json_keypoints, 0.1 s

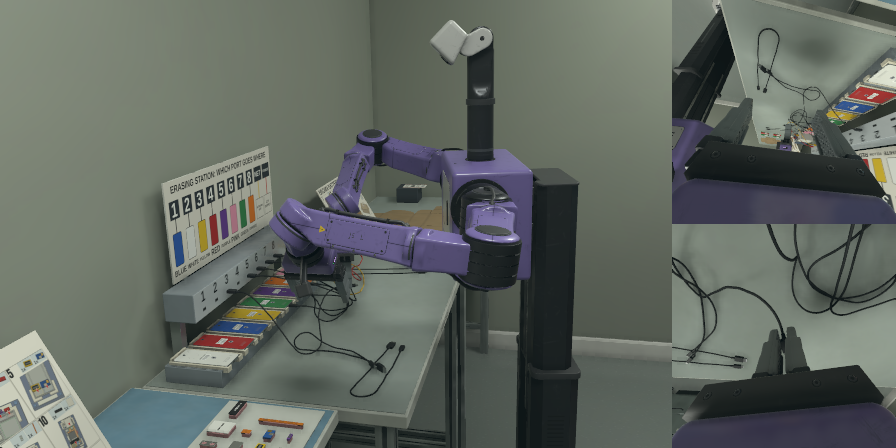R 383 -79 119, 0 0 -100, 4 -100 0, 11. L 398 330 240, -12 -56 -82, 98 -21 -1, 84. Base. Camera 247 1574 691, 9 -97 -24, -100 -8 -5
{"right": {"points": [383.6, -79.3, 239.0, 382.4, -64.0, 119.0, 383.8, -94.7, 119.0]}, "left": {"points": [412.4, 396.8, 338.4, 448.3, 318.8, 239.8, 346.7, 340.4, 240.4]}, "base": [0.0, 0.0, 0.000]}

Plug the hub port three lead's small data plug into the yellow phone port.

{"right": {"points": [394.1, -70.3, 236.9, 397.9, -61.6, 116.8, 390.6, -80.2, 116.9]}, "left": {"points": [412.3, 396.9, 338.2, 448.2, 318.8, 239.6, 346.6, 340.4, 240.3]}, "base": [0.1, 0.0, 0.000]}
